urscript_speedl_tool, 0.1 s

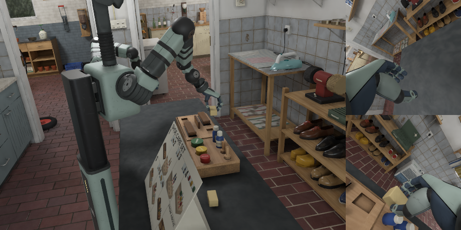R 160 521 1286, 0 100 -1, 100 0 3, 29, tips 13 16 104, 17 57 105, 3 57 105, -11 56 103. L -164 525 1698, 0 100 0, -67 0 -74, 41, tips 13 -13 105, 17 -66 105, 3 -66 106, -10 -66 102. Base. Camera 728, -3 39 92, 100 8 0

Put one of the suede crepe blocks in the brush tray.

speedl(in_tool([0.095, -0.025, 0.079, 0.00, -0.01, -0.32]), a=5) # right
rq_move(211) # right
set_thumb([0.000, 0.000, 0.000]) # right
set_index([0.000, 0.000, 0.000]) # right
set_middle([0.000, 0.000, 0.000]) # right
set_ring([0.000, 0.000, 0.000]) # right
speedl(in_tool([0.000, 0.000, 0.000, 0.00, 0.00, 0.00]), a=5) # left
rq_move(125) # left
set_thumb([0.000, 0.000, 0.000]) # left
set_index([0.000, 0.000, 0.000]) # left
set_middle([0.000, 0.000, 0.000]) # left
set_ring([0.000, 0.000, 0.000]) # left
set_base([0.000, 0.000, 0.00])
